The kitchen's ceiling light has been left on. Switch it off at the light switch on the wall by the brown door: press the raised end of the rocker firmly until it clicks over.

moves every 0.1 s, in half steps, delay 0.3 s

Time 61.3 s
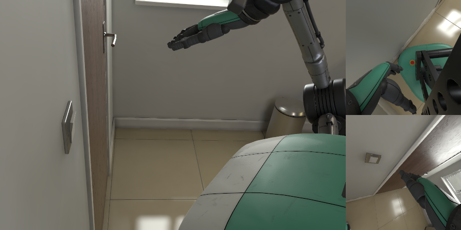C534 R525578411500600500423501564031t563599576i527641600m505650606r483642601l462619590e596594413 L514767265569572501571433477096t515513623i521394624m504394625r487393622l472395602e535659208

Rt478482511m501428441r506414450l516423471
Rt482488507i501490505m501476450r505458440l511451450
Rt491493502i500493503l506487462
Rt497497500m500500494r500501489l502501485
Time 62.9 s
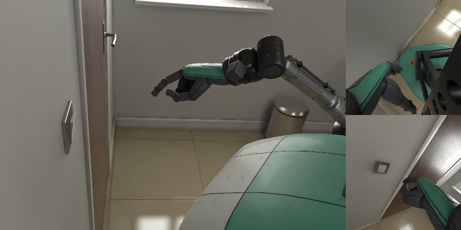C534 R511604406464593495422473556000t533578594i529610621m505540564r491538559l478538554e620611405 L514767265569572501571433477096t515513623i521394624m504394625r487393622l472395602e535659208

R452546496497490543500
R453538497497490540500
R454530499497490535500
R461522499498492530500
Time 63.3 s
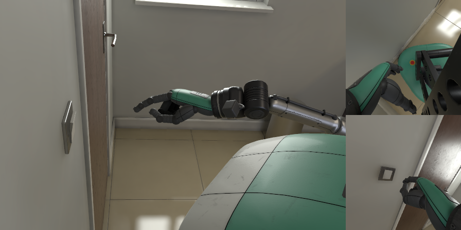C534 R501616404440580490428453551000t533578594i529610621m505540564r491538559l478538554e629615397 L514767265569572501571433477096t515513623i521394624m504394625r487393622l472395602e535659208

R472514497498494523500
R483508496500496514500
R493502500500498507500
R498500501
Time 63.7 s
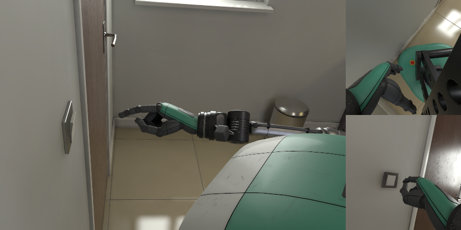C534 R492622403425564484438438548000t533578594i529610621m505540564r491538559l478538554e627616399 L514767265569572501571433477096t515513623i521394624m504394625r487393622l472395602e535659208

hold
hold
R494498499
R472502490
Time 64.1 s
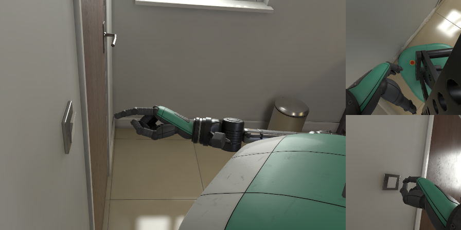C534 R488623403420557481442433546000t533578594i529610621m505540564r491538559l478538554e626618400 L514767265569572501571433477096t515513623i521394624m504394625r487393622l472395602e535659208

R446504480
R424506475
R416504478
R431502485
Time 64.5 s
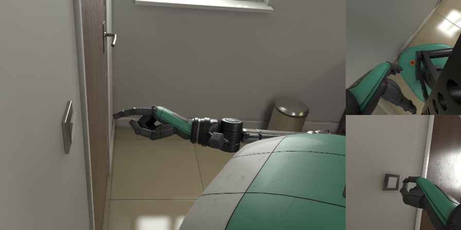C534 R486623402420557482442433546000t533578594i529610621m505540564r491538559l478538554e624617402 L514767265569572501571433477096t515513623i521394624m504394625r487393622l472395602e535659208

R452500493e447486525
R466500496
R472498497
R476500496
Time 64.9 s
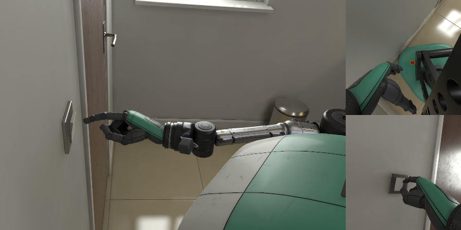C534 R471625398420557481442433546000t533578594i529610621m505540564r491538559l478538554e607614412 L514767265569572501571433477096t515513623i521394624m504394625r487393622l472395602e535659208

R480502499
hold
R482506498i501505498
Ri501506498
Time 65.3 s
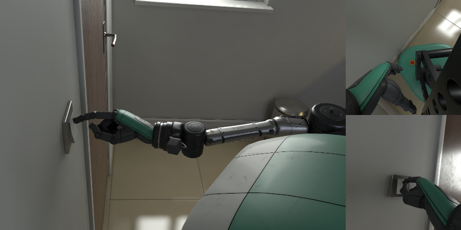C534 R466624398419555482443432547000t533578594i528607622m505540564r491538559l478538554e601613415 L514767265569573501571433477096t515513623i521394624m504394625r487393622l472395602e535659208

hold
R489510498i502509497
R509510499i503510497
R534508501
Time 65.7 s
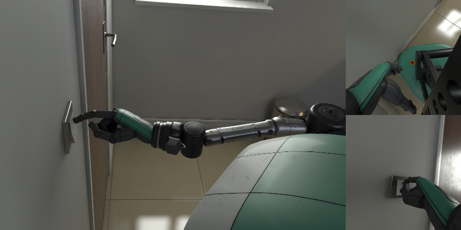C534 R466623398418554482445431547000t533578594i527604623m505540564r491538559l478538554e601613415 L515767265569573501571433477096t515513623i521394624m504394625r487393622l472395602e535659208

R570502505i501503499
R598500508i499497501
R598498508i499496501
R578500506i499497501
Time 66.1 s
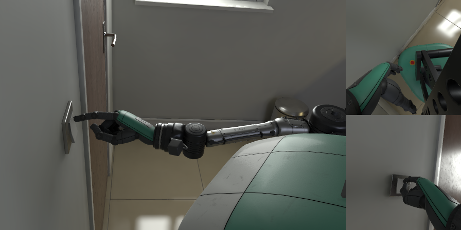C534 R468625398419556482443432547000t533578594i530614620m505540564r491538559l478538554e605614413 L514767265569572501571433477096t515513623i521394624m504394625r487393622l472395602e536659208

R540500503
hold
hold
R498502501
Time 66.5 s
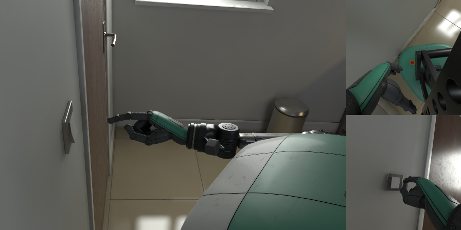C534 R487624399419556482443433547000t533578594i529610621m505540564r491538559l478538554e624618402 L514767265569572501571433477096t515513623i521394624m504394625r487393622l472395602e536659208

hold
Rt500500501
Rt500493509i499499501m500499504r500499501
Rt497473524i496498502m500500522r500495510l501497505
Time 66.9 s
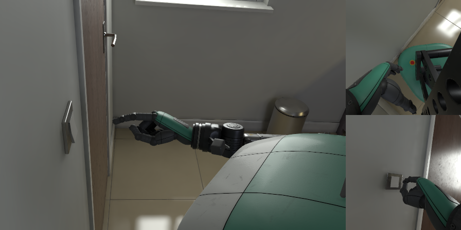C534 R488624399420557482442433546000t533578594i529610621m505540564r491538559l478538554e626618400 L514767265569572501571433477096t515513623i521394624m504394625r487393622l472395602e535659208

Rt490436531i494497502m499526552r498509545l501497527
Rt487426521i494496502m499559554r497547561l497520550
Rt486442506m499557535r496565548l491558545
Rt490466496m500537509r498559517l493566520
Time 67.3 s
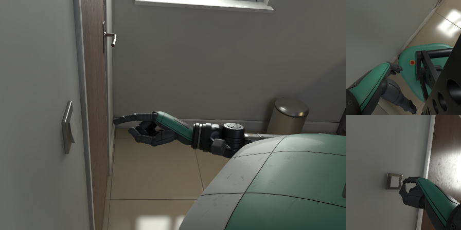C534 R488625399420557482442433546000t533570605i527610622m505538571r491536562l479537555e626618400 L514767265569572501571433477096t515513623i521394624m504394625r487393622l472395602e535659208

Rt495484496m500519500r500530500l498542499
Rr501513498l500518494
Rl500507496
Rl500505497
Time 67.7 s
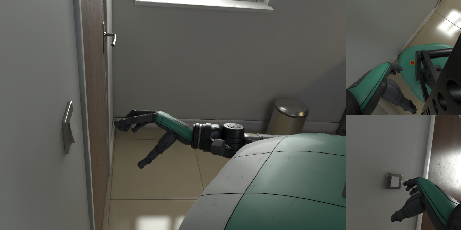C534 R488625399420557482442433546091t517495625i522606624m504596626r487594624l472585609e626618400 L514767265569572501571433477096t515513623i521394624m504394625r487393622l472395602e535659208

hold
hold
hold
hold
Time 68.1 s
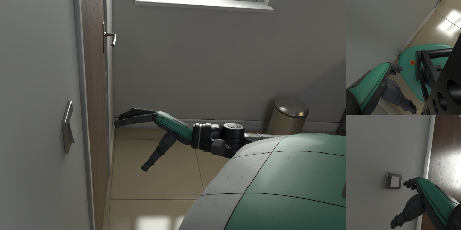C534 R488625399420557482442433546096t516488623i522606624m504606625r488607622l472601604e626618400 L514767265569572501571433477096t515513623i521394624m504394625r487393622l472395602e535659208

hold
hold
hold
hold
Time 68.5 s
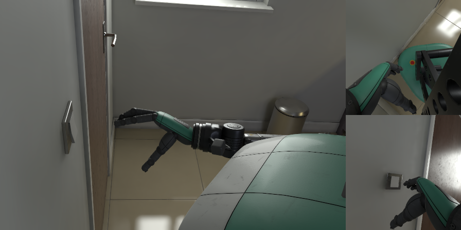C534 R488625399420557482442433547096t516488623i522606624m504606625r488607622l473602603e626618400 L514767265569572501571433477096t515513623i521394624m504394625r487393622l472395602e535659208

hold
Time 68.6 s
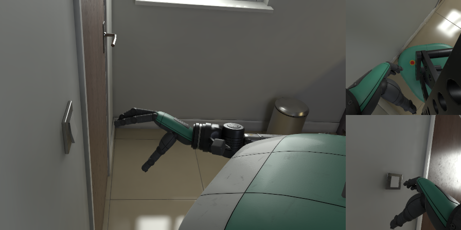C534 R488625399420557482442433547096t516488623i522606624m504606625r488607622l473602603e626618400 L514767265569572501571433477096t515513623i521394624m504394625r487393622l472395602e535659208

hold
hold
hold
hold
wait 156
done
